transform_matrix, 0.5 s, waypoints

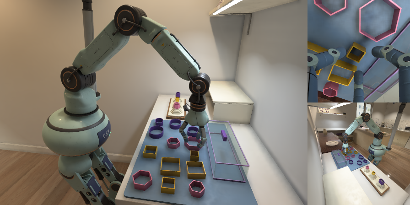R 535 -95 88, -1 0 -100, 100 2 -1, 50, tips 0 -33 146, 29 16 146, -29 16 146. Base. Camera 476 -740 525, -16 91 -38, 99 17 -2
matrix: -0.015 1.000 -0.011 0.535 1.000 0.015 0.002 -0.095 0.002 -0.011 -1.000 0.088; gripper: 0.050; thumb: 0.000 -0.033 0.146; index: 0.029 0.016 0.146; middle: -0.029 0.016 0.146
base: 0.000 0.000 0.000

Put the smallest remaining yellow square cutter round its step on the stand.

matrix: 0.003 1.000 -0.010 0.538 1.000 -0.003 0.000 -0.114 0.000 -0.010 -1.000 0.071; gripper: 0.051; middle: -0.029 0.017 0.146
